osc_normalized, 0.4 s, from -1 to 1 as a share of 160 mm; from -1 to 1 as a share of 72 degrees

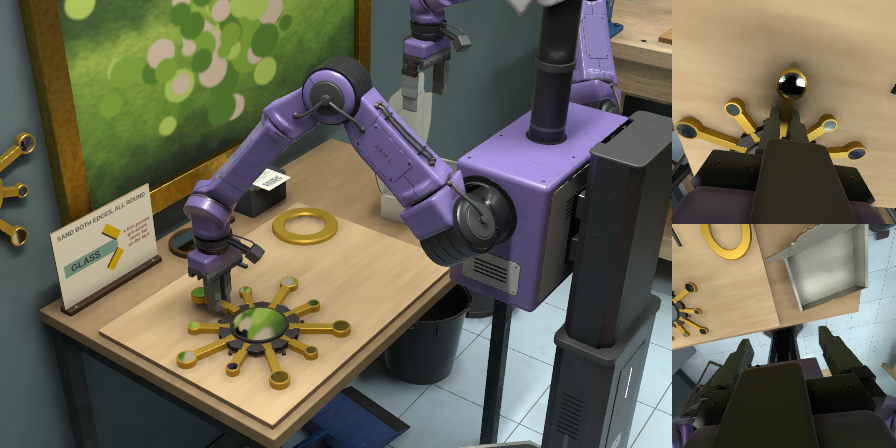R 350 -80 333, 0 0 -100, 0 -100 0, 94. L 491 382 38, 1 0 -100, 3 -100 0, 15. Base. Camera -540 1318 1035, 53 -67 -52, -78 -62 -1

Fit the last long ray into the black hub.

[0.000, 0.000, 0.000, 0.000, 0.000, 0.000, -1.00, 0.000, -0.001, -0.051, 0.000, 0.000, 0.000, 1.00, 0.000, 0.000, 0.000]
